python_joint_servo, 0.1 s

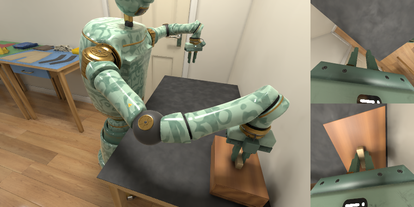R joints 80 34 -49 70 113 -136 -13, 624 -302 883, 1 0 -100, 100 -1 1, 15. L joints 96 88 -72 127 139 -123 23, 375 395 949, -1 0 -100, -86 -51 1, 24. Torso joints 228. Base. Camera 464 -676 1298, -26 79 -56, 95 32 1
right.servo_j([1.400, 0.593, -0.864, 1.229, 1.968, -2.375, -0.233])
right.gripper.move(0.015)
left.servo_j([1.679, 1.541, -1.261, 2.221, 2.434, -2.152, 0.399])
left.gripper.move(0.024)
torso.move(0.228)
base.move(0.000, 0.000, 0.000)

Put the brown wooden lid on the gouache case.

right.servo_j([1.395, 0.590, -0.861, 1.224, 1.956, -2.368, -0.242])
right.gripper.move(0.000)
